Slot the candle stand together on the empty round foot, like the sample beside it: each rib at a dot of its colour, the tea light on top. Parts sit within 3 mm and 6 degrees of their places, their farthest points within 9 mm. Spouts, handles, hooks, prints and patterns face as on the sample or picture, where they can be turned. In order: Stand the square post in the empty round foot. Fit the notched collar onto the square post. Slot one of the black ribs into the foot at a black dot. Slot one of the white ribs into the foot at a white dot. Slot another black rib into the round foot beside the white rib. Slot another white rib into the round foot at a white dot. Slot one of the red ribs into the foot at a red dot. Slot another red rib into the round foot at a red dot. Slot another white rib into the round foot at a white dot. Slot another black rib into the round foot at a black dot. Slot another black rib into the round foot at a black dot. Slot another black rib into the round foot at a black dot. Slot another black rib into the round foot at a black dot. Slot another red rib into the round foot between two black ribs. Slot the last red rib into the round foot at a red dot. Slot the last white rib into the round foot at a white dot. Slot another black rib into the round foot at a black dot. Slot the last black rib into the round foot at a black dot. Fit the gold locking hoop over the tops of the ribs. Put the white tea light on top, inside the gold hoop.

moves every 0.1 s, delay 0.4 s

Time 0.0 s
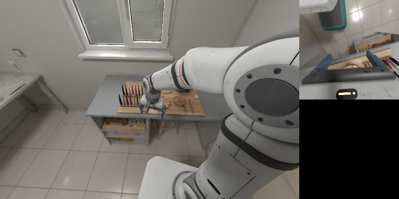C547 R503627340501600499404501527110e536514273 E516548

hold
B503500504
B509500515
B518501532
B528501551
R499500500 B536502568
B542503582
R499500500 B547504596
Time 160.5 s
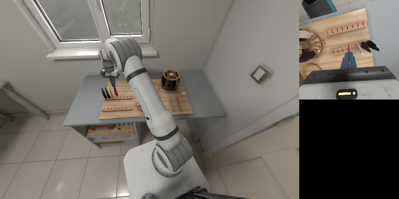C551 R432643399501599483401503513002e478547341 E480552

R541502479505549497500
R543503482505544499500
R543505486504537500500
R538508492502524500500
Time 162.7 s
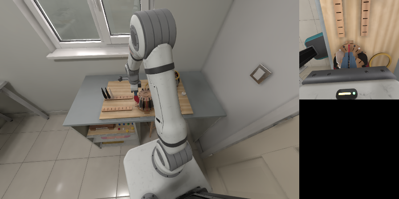C551 R474650384499600500490500599002e501525325 E480552

R503500501499500502500
R504500501499500503500
R504500501500500504500
R504500501500500503500
R503500501500500502500
hold
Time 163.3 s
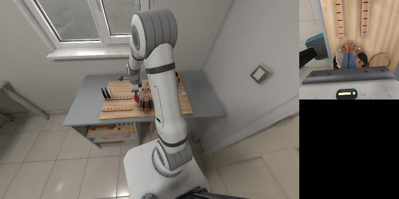C551 R474650384497600499490500599002e502525325 E480552

hold
hold
R504502500500500503500
R507504501499500506500
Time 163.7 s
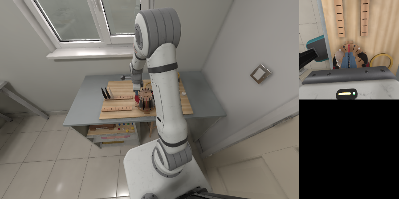C551 R475650384492600498490501599002e504525325 E480552

R509507501499500507500
R508511501500500506500
R506511501500500504500
R503508500
R501506500
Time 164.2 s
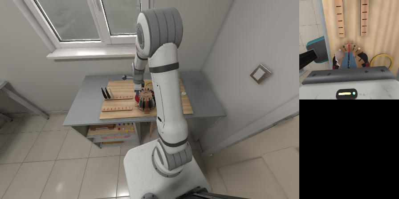C551 R477650384488599498490501599002e505525326 E480552

hold
R501503500
R501500500
hold
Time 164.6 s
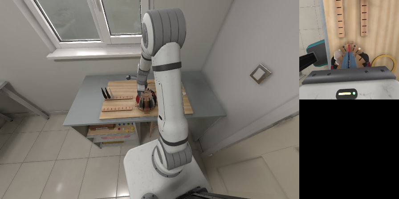C551 R479652385480598497490501599002e507525328 E480552

hold
hold
R500500500500500499510
R500500500500500499507
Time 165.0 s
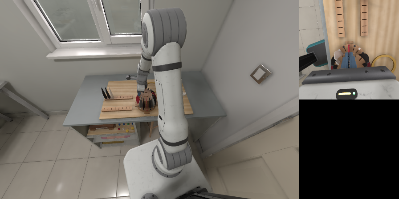C551 R479652384481598497490501599002e508525327 E480552

hold
hold
hold
hold
hold
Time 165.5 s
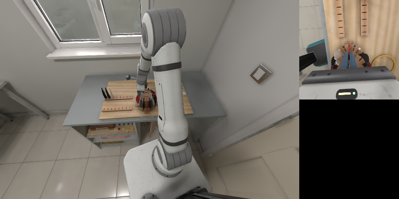C551 R479652384481598497490501599007e507525327 E480552

hold
R500487500
R498475501500499500500
R485472504501489499500
R469479508501478498500
R455490512501468497500
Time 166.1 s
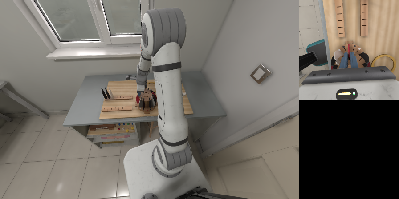C551 R479652384482598497490501599008e507525327 E480552

R450497513501463497511
R447500514501461498500
R446501514500461499500
R446501514499461500500
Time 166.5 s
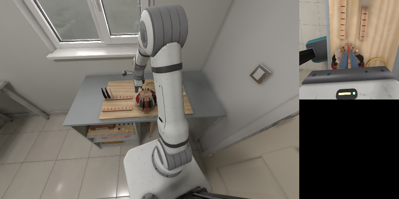C551 R473643386483599496475500597008e506523324 E480552

R447501514498461500500
R447500514498461501500
R449501514498462502500
R456504512498467502500
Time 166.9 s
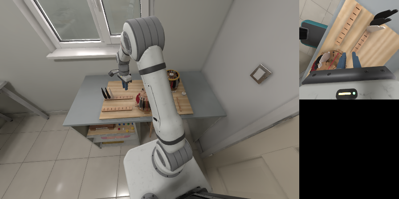C551 R451642392491599490428501569019e493531331 E480552

R465508509498474502500
R478515506498484501500
R489522503499492501500
R499525501
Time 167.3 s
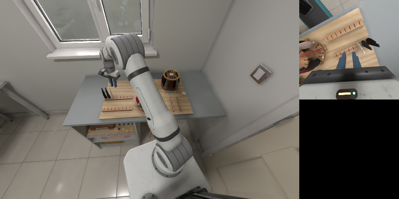C551 R430642398498599483402502520019e479545339 E480552

R504522500500499500481
R504513501
hold
hold
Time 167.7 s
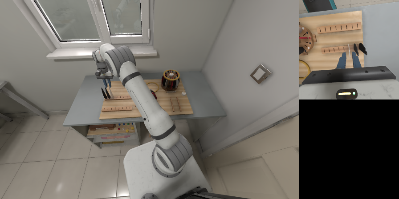C551 R419648401502598480400501493019e471557344 E480552

hold
hold
hold
hold
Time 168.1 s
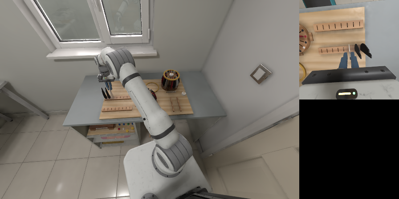C551 R420654401502598480400501492006e470559346 E480552

R500490499
R501481499500501500500
R506473500501508499500
R512471501502516498500
R521479502503528496500
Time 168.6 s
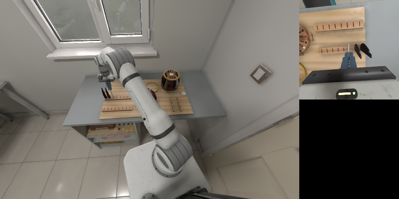C551 R420654401502598480400501492002e470559346 E480552

R529489502503538494500
R533498502503543493500
R534500502504544494500
R534501502504544494500
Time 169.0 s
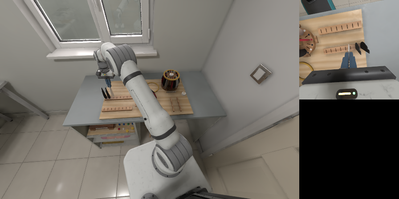C551 R422645401501598481400502504002e473553343 E480552

R534500502504545495500
R533501502504545496500
R533501502504545496500
R533500502504544497500
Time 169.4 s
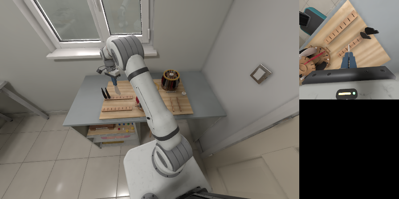C551 R435642402500599486419509558002e481544340 E480552

R534500502504544498500
R534501502503545498500
R534501501503544499500
R535503497503540500500
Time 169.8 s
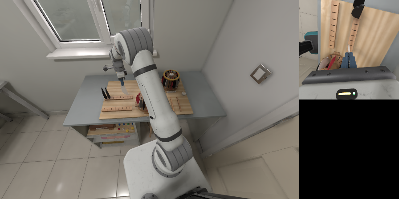C551 R449643403500600492471508595002e489538338 E480552

R536505492503533500500
R531508488502521500500
R523509488501510499500
R512506492
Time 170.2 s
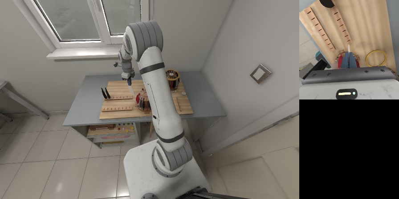C551 R463643403499600498534503594002e496533335 E480552

hold
hold
hold
hold
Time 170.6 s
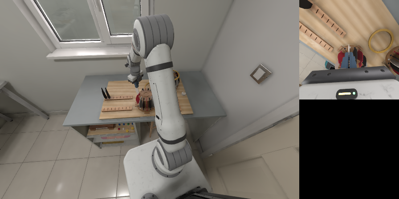C551 R476646399499600501563500578002e502529332 E480552

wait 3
R503502497
R505506496
R504509497
R502510499
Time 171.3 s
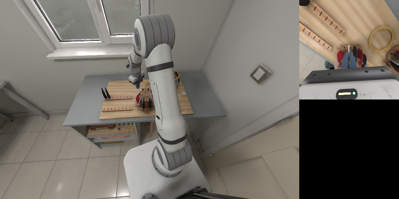C551 R477647399499600501563499577002e502529332 E480552

hold
R500503499
hold
hold
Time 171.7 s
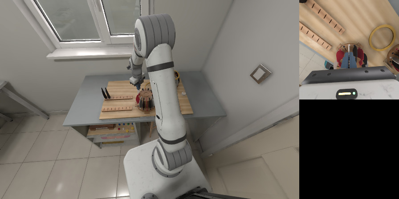C551 R478650398499600501563499577002e502529332 E480552

R500502500
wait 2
R501501500500500501500
R503500499501500502500
R504500498502500503500
R504500498502500503500
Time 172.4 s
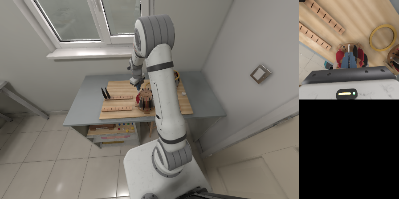C551 R478650398499600501563499577002e502530333 E480552

R503499498502500502500
R502499499501500501500
hold
R501500500500500500500
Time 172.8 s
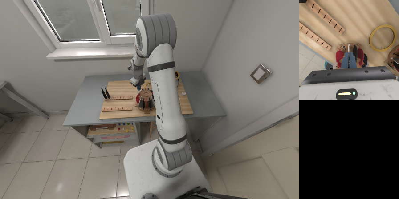C551 R479650397496600503563500577002e503529332 E480552

hold
hold
R502501498502500502500
R505503496504500504500
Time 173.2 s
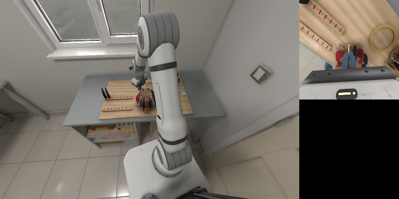C551 R480650397494600504563500577002e505528331 E480552

R506506495505500506500
R506509495505500505500
R504509497
R502507499
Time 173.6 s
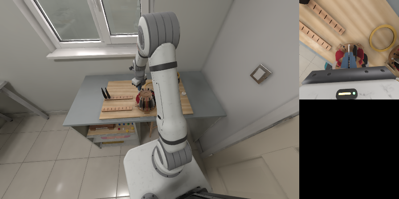C551 R480650396493600505563501578002e505527330 E480552

R501505500
hold
R501502500
R501499500
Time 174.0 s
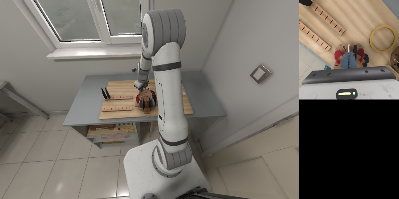C551 R482652395485598512563500578002e508526329 E480552

hold
hold
hold
R501499500500500500510
R501499500500500500507
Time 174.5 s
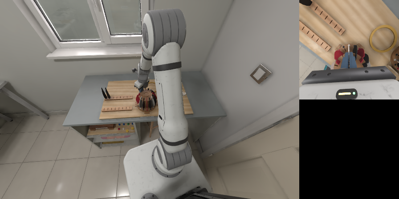C551 R482652394485598512563500578002e508526328 E480552

hold
hold
hold
hold
hold
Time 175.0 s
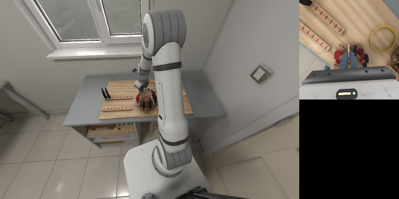C551 R482652395485598512563500578012e508526329 E480552

hold
R500486500
R497474500500498499500
R484472500500486497500
R468481502500471495500
R455491504499460494500
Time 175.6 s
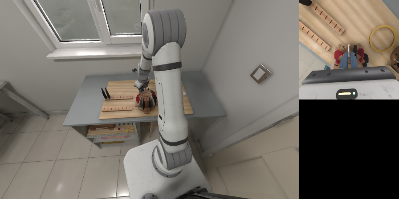C551 R482652395485598512563500578008e508526328 E480552

R450498504499454494511
R449501504499451495500
R448501504498451496500
R448500504497451498500
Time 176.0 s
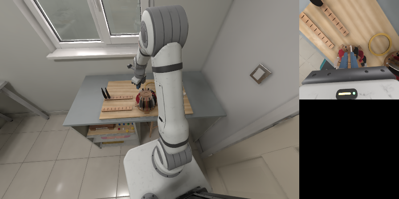C551 R476643395487599509546498589008e506524324 E480552

R448500504497451499500
R448501504497451500500
R448501504496451501500
R448500503495451502500
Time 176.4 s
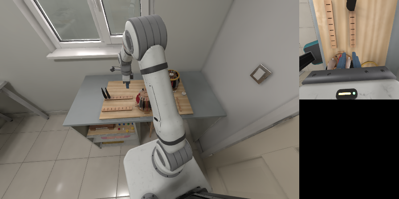C551 R455642397492600500480499598019e495530330 E480552

R450501503495453503500
R456503503495458504500
R463507503495465504500
R476514502497476503500
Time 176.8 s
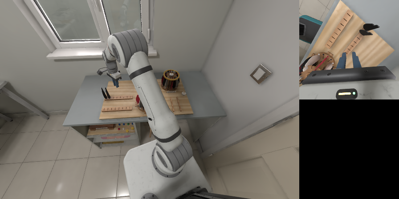C551 R433642399497599490421504561019e482541337 E480552

R487522501499487502500
R498524500
R503522501500499501481
R504514500
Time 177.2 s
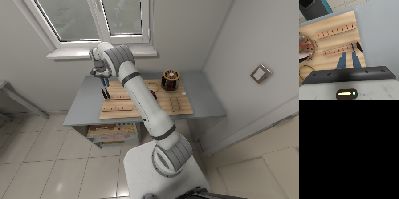C551 R415643400501598481400502504019e469556343 E480552

hold
hold
hold
R500500500
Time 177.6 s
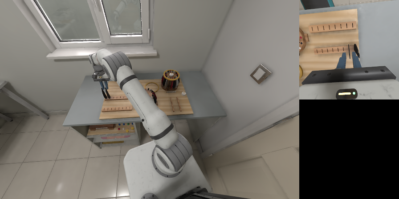C551 R412653400502598480400500492019e466562345 E480552

hold
hold
R500490500
R501479499500501500500
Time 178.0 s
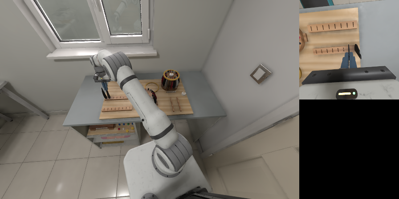C551 R413654400502598480400500493002e466563345 E480552

R509470495501505499500
R519470490502511498500
R533479483503520497500
R544492478504526496500
R550500475504530496500
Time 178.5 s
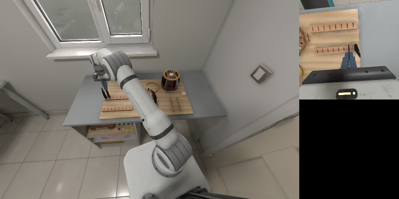C551 R413650400502598480400500493002e467561345 E480552

R550501474504530496500
R550501473504530497500
R550500473504530497500
R550500474504531498500
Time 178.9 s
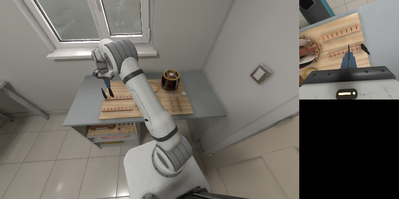C551 R425642394501599484402504519002e476545337 E480552

R550501475504530498500
R550503480504527499500
R549505487503523499500
R541508497502514499500
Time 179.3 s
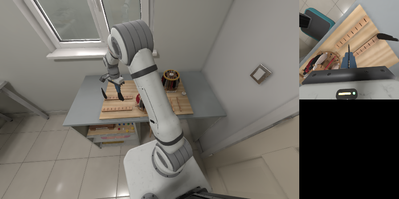C551 R446643383499600491419505559002e489530327 E480552

R529510505501506499500
R515507506
R505503503
hold
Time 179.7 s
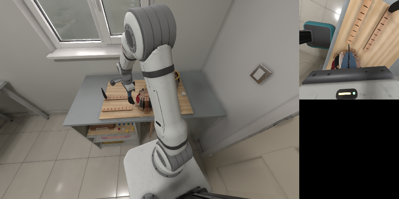C551 R466644375498600497448501586002e500522318 E480552

hold
hold
hold
hold
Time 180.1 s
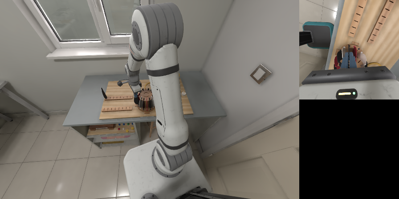C551 R475647376499600498453501588002e503522319 E480552

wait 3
R504503501
R506506503
R505509502
R502510501
hold
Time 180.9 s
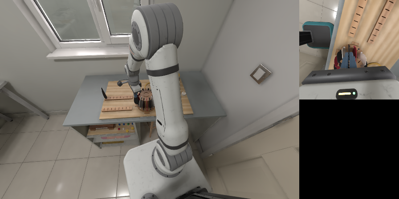C551 R474647376499600498453501588002e503522319 E480552

R500503500
hold
hold
hold
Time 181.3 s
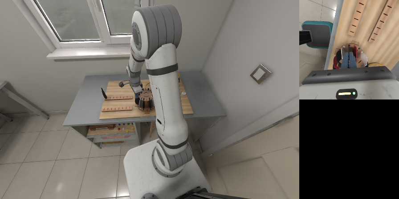C551 R476650377499600498453501588002e503523321 E480552

R502501500499500501500
R503500501499500502500
R504500502499500503500
R504500502499500503500
R503500502499500502500
R503500502499500502500
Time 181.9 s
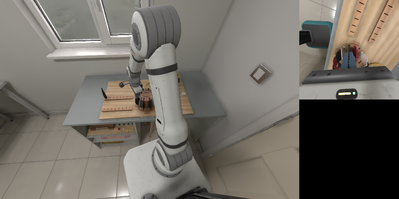C551 R476650377499600498453501588002e503523322 E480552

hold
hold
R500500500
hold
